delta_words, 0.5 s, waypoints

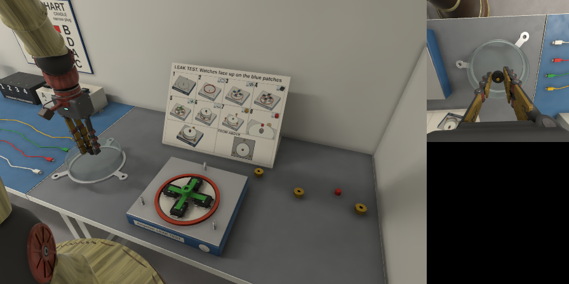R -392 497 627, 0 100 0, -93 0 37, 28. Base. Camera 1393, -2 61 79, 100 3 0

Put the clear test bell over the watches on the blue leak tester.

R right 14 up 27 near 6 cw 2 close 28
